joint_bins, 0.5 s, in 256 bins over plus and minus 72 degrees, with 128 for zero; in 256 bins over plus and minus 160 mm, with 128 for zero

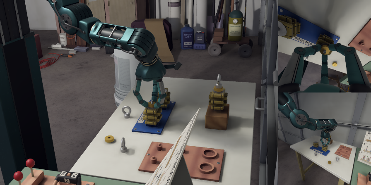R joints 7 29 59 39 -99 77, 523 17 90, 0 0 -100, 16 -99 0, 24, tips 0 -19 152, 19 11 151, -17 10 152. Torso joints 810. Base. Camera 1071 -977 647, -47 78 -42, 87 49 -5

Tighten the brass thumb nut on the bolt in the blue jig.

128 118 144 129 147 161 11 128 142 119 112 119 117 144 118 115 128 128 128 128
